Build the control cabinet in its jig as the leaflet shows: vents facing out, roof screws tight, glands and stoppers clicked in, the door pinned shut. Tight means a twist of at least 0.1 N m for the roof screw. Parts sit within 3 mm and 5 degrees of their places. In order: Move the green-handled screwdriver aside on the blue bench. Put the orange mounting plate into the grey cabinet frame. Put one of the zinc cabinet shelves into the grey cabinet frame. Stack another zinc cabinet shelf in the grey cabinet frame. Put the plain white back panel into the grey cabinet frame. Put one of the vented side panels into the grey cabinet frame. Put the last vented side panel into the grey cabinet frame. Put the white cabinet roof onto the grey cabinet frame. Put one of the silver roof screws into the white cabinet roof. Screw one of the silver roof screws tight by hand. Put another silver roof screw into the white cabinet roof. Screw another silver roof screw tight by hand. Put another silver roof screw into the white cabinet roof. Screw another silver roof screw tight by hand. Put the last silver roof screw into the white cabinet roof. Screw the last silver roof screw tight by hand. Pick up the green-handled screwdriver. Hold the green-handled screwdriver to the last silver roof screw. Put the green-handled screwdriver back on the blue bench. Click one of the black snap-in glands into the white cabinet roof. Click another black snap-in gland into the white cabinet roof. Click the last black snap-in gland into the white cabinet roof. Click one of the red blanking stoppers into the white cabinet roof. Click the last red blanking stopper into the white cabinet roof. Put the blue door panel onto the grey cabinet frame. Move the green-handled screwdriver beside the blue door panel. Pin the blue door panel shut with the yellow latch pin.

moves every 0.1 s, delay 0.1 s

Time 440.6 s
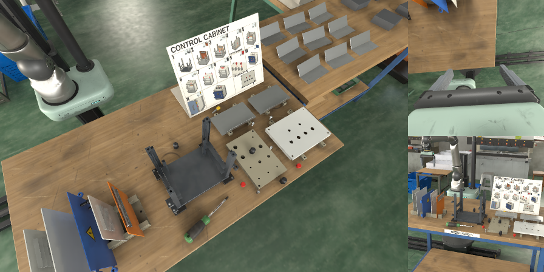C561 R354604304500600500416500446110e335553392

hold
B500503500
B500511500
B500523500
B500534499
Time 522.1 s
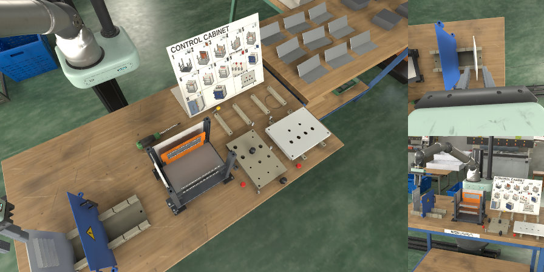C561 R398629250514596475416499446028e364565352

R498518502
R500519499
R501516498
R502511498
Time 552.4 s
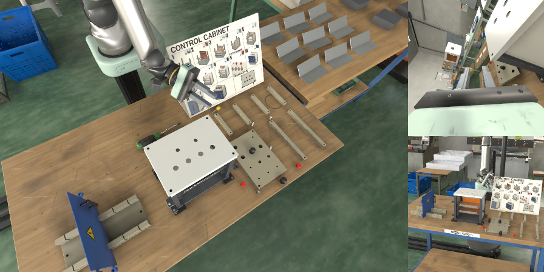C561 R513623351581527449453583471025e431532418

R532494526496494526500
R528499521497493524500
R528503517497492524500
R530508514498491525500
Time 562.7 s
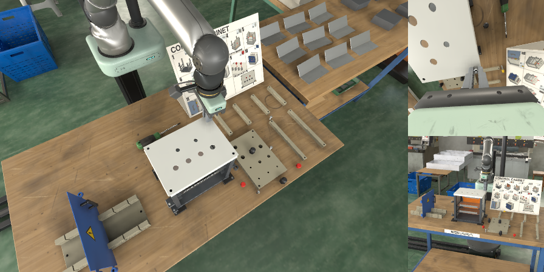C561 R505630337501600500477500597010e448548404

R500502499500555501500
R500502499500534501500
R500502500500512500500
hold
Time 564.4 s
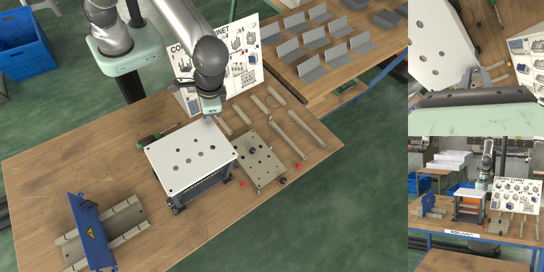C561 R504631337500600500471500596022e448548403

R500500500500441499500
R500500500500442499500
R500500500499442500500
R500500500499442500500
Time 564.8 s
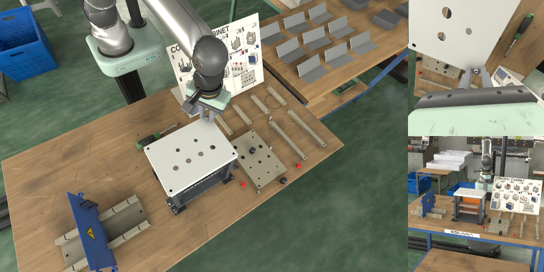C561 R505631337501600500407501536022e443548400

R500500500500442500500e489503488
R499500500500441500500
R500500499500441500500
R500500500500442500500
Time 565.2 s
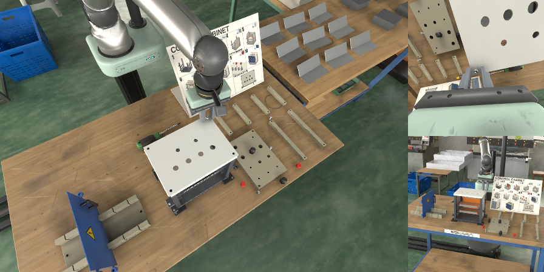C561 R504630337501600500420501440022e438549394

R500500500500442500500
R500500501499442500500
R501499501499442500500
R500500500500441500500
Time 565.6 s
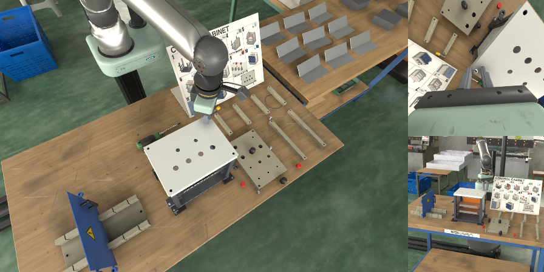C561 R505630337501600500485500401022e435550391

R500500499500441500500e490507487
R500500500500442500500
R500500500500442500500
R500500500499441500500
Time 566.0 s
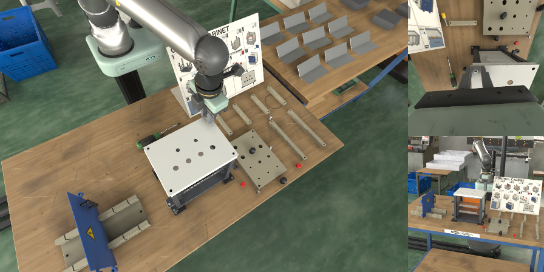C561 R504630337500600500568500427022e431553386

R500500500499441500500
R500500501500442500500
R500500500500456500500
R500500500500479500500
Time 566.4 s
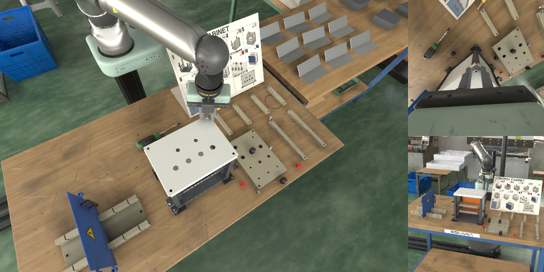C561 R505630337500600500600500508022e427556382

R500500500500494500478
hold
R500500500
hold
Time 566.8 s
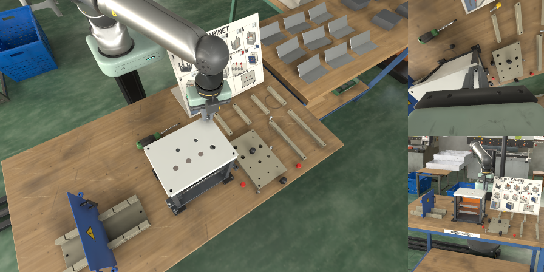C561 R505630337500600500596500527010e427557381

R500500500500514500500e499500500
R500500500500538500500
R500500500501554500500
R500500500501558500500
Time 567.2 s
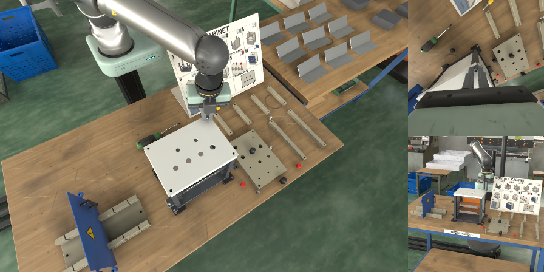C561 R505630337500600500600500500010e427556382

R500500500500558500500
R500500500500558500500
R501500500500559500500
R501500500500559500500
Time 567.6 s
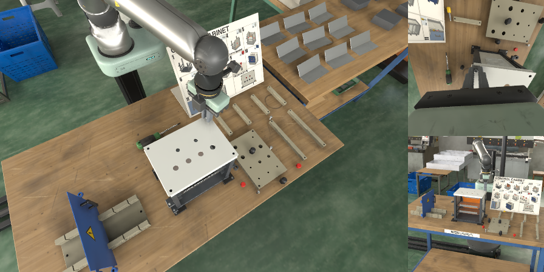C561 R504630337501600500554500416010e432552388

R501500500500558500500
R501500499500558500500
R501500499500559500500e508498507
R501500499501559500500
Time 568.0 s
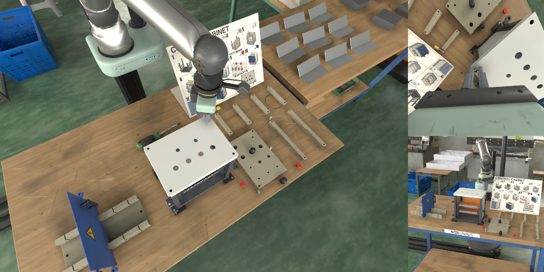C561 R504630337501600500468500405010e436550393

R501500499501558500500
R501500499500558500500
R500500499500559500500
R500500499500559500500
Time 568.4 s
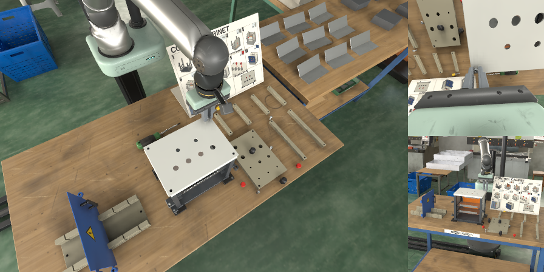C561 R505630337501600501406501467010e440549397

R500500499500558500500
R500500499500558500500
R500500499500559501500
R500500499500559501500
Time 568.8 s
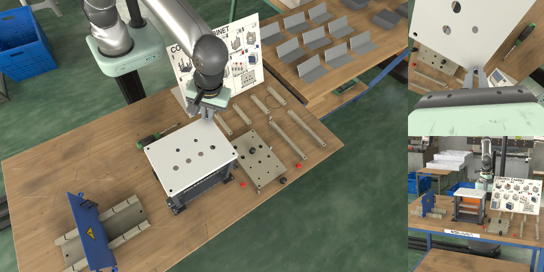C561 R505630337501600500410501543010e443548400

R499500499500558500500
R499500499500558500500
R499500499500558501500
R499500499500558501500e508502506
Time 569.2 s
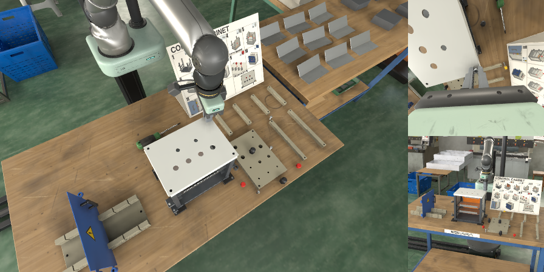C561 R505630337501600500478500597010e448548404

R499500499500546501500
R499500500500522500500
hold
hold
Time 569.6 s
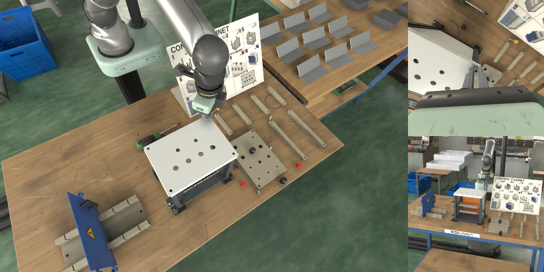C561 R505630337501600500541500591010e451549407

R499500500500499500515
R499500500500500500506
hold
hold
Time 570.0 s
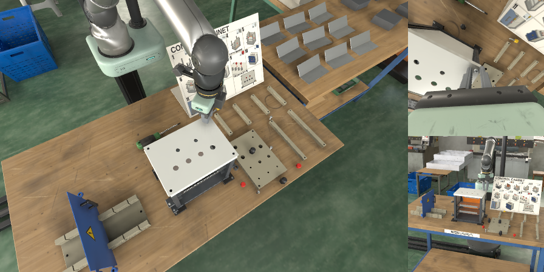C561 R504630337501600500541500591016e450548407

R500500500500495501507
R500500500500474500500
R500501500500453500500
R500500500500444500500
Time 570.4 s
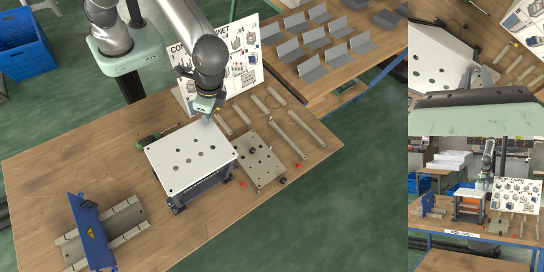C561 R505630337501600500524500597023e450548406

R501500500500441500500
R500500500500441500500
R500500500500442500500
R500500500500442500500
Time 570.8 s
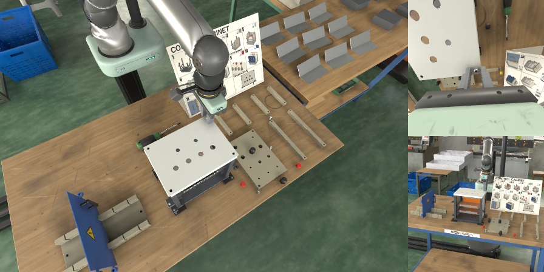C561 R505630337500600500432500573023e445548401

R500500500500441500500
R500500500500441500500
R500500500500442500500
R500500500500442500500
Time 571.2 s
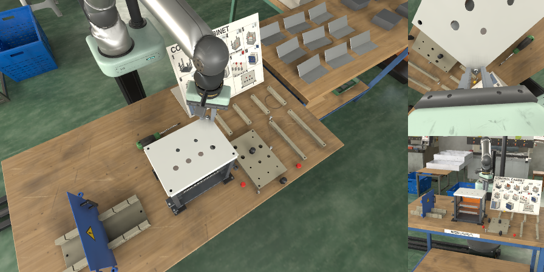C561 R505630337500600500400500503023e442549398

R500500500500441500500
R500500500500441500500e488503488
R500500500500442500500
R499500500500442500500
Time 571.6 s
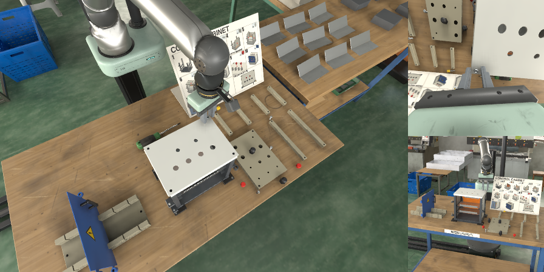C561 R505630337500600500435500424023e437550394

R500500500500442499500
R500500500500442499500
R500501500500441500500
R501501500499441500500
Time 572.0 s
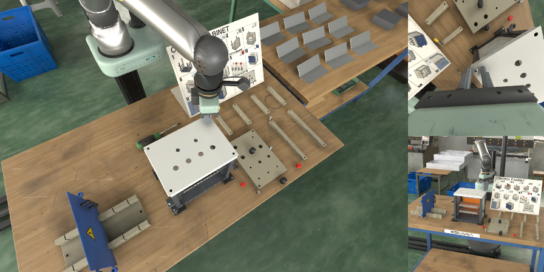C561 R504630337501600500518500402023e433551389

R500500500499442500500
R500500500500442500500
R500500500500441500500e490509487
R500500500500442500500
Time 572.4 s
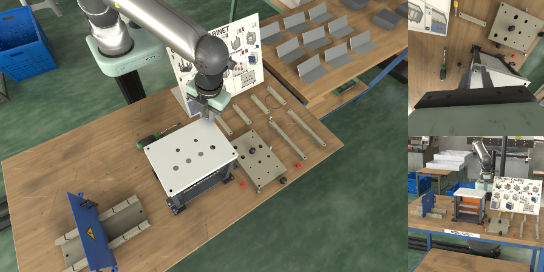C561 R505630337500600500593500464023e428555384

R500500500500446500500
R501500500500466500500
R500500500500488500478
hold
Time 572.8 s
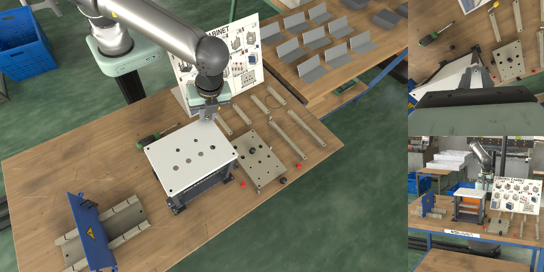C561 R505630337500600500597500525023e427557381

hold
hold
R500500500500504500500
R500500500500525500500
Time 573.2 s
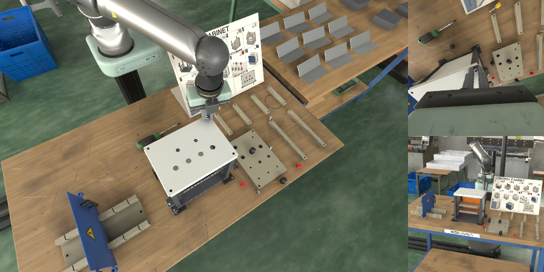C561 R505630337500600500597500526010e427557381

R500500500500548500500
R500500500500557500500
R500500500500558500500
R500500500500558500500e506494509
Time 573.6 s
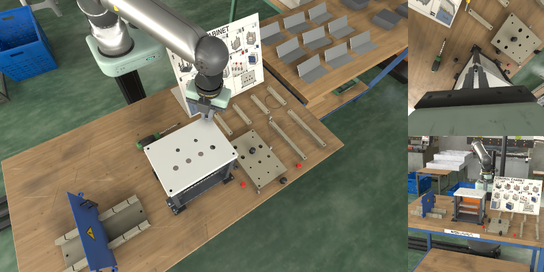C561 R504630337500600500590500457010e429555384

R500500500500559500500
R501500500500559500500
R501500500500558500500
R501500500500558500500
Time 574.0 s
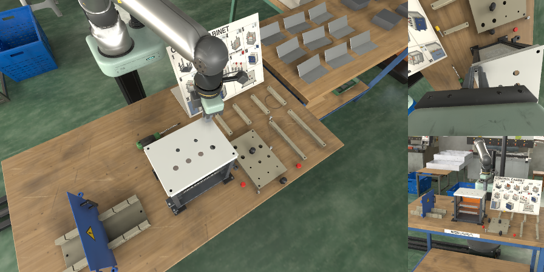C561 R504630337500600500522500403010e432552389

R501500499500558500500
R501500499501559500500
R501500499500559500500
R501500499500558500500
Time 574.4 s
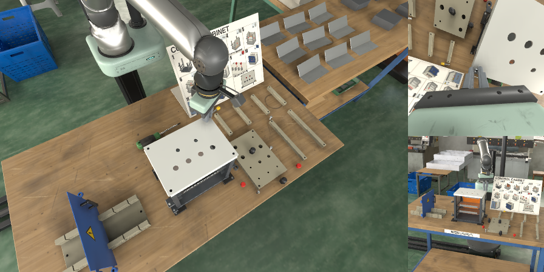C561 R504631337500600500438501422010e437550393

R500500499500558500500
R500500499500559500500
R500500499500559500500e507499507
R500500499500558500500
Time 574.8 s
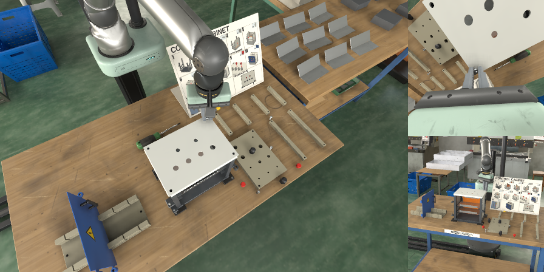C561 R505631337501600500400501500010e441549398

R500500499500558500500
R500500499500559500500
R499500499500559501500
R499500499500559501500
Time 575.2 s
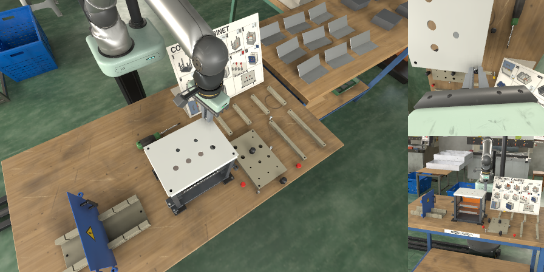C561 R505631337501600500438501578010e445548401

R499500499500558501500
R499500499500558500500
R499500499500555500500
R499500499500534500500
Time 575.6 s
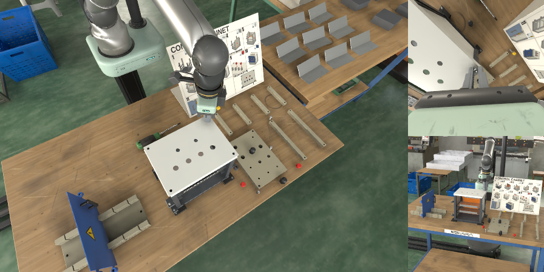C561 R505631337501600500521500598010e450549406

hold
hold
R499500500500500501500
hold
hold
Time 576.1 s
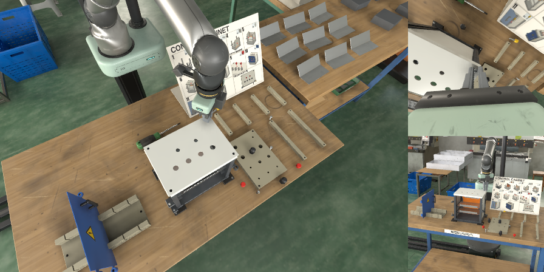C561 R505631337501600500541500591010e451549407

R499500500500499500515
R499500500500499500507
hold
hold
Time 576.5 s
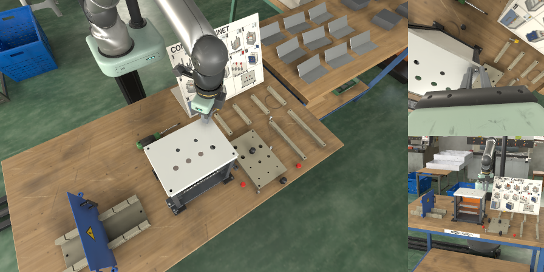C561 R504631337501600500540500592017e451549407

R500501500500496500506
R500500500500475500500
R500500500500453500500
R500501499500443500500
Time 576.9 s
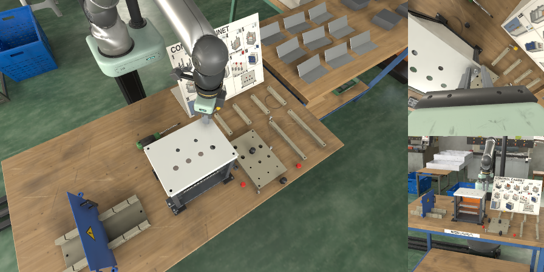C561 R504631337501600500515500599023e450549406

R500500500500442500500e488499488
R501500500500442500500
R500500500500441500500
R500500500500441500500
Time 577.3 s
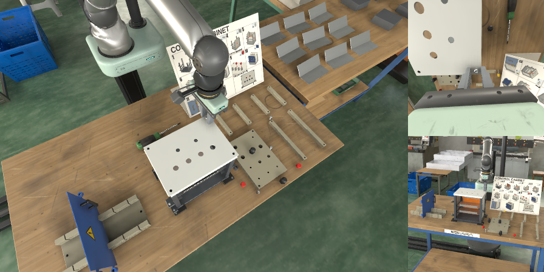C561 R505631337500600500424500565023e445548401

R500500500500442500500
R500501500500441500500
R500500500500441500500
R500500499500442500500
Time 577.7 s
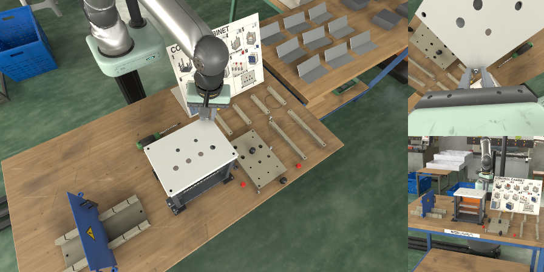C561 R504631337500600500400500492023e442549398

R500500500500442500500
R500500500500441500500
R500501500500441500500
R500501500500442500500e488504488
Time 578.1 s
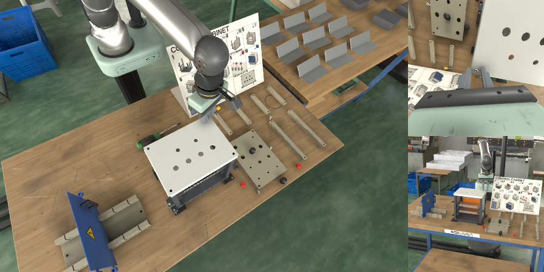C561 R505631337500600500444500417023e438550394

R500500500500442500500
R500500500500441499500
R501501500500441499500
R500500500499442500500
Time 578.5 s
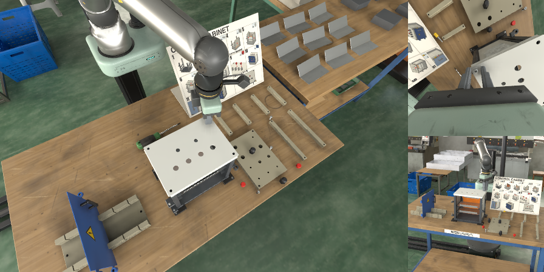C561 R505631337501600500530500405023e433551389

R500500500499442500500
R500500501500442500500
R500501500500442500500
R500500499500441500500e491510487
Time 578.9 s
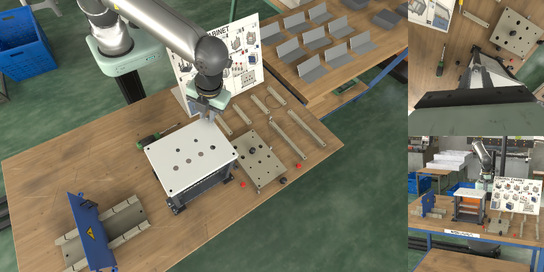C561 R505631337501600500593499464023e429554385

R500500500500445500500
R500500499500467500500
R500500501500489500478
hold
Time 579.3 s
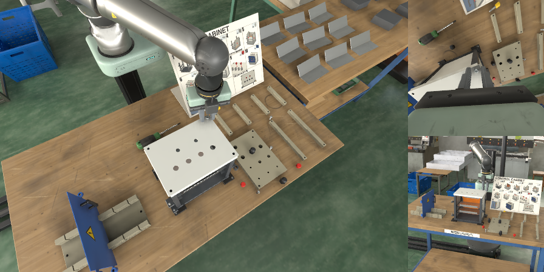C561 R504631337500600500597500526023e427557381

hold
hold
R500500499500504500500
R500500500500525500500
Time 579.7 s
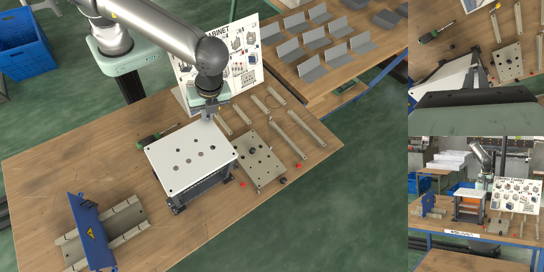C561 R505631337500600500597500526010e426557381

R500500500500548500500
R500500500500557500500
R500501500500558500500
R500501500500559500500
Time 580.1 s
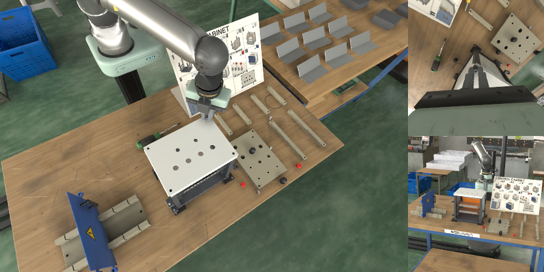C561 R505631337501600500591500458010e429555384

R500501500500559500500e507495509
R500501500501559500500
R500501499501560500500
R500501499500559500500
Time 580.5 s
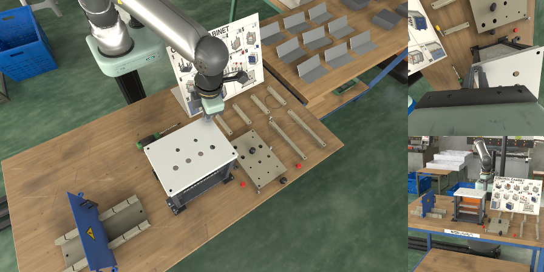C561 R505631337500600500523500403010e432552388

R500501499500559500500
R500501499500559500500
R500501499500559500500
R500501499500559500500
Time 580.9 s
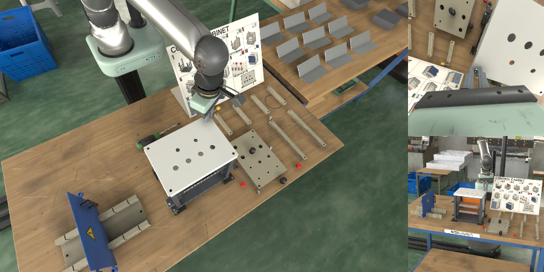C561 R505631337500600500438500421010e437550393

R500501499500559500500
R500501499500559500500
R500501499500559499500
R500501499500559500500e506499506
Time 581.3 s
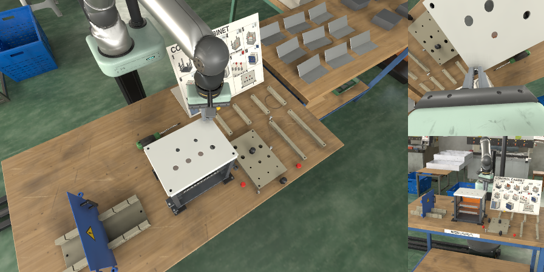C561 R505631337500600500401500510010e442548399

R500501499500559500500
R500501499500559500500
R500501499500559500500
R500501499500558500500
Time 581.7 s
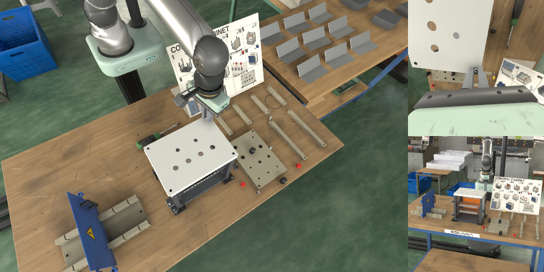C561 R505631337500600500438500578010e445548401

R500501499500558500500
R500501499500559500500
R500502499500555500500
R500501499500534500500
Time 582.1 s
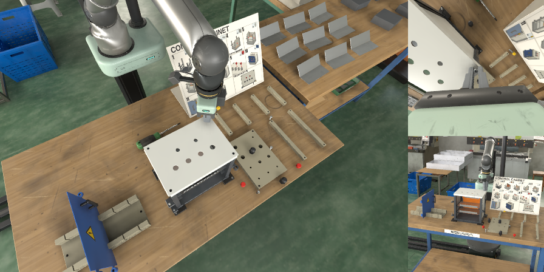C561 R505631337501600500531500595010e451549406

hold
hold
hold
R500501499500500500514
R500501499500500500507
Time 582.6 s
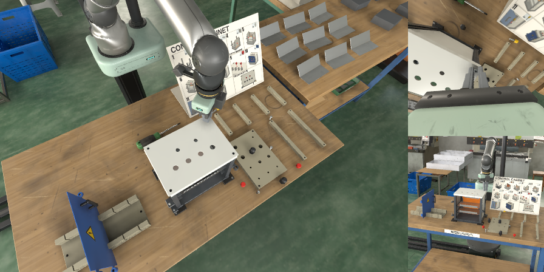C561 R505631337501600500540500591010e451549407

hold
hold
R500501501500486500506
R500501501500464500500
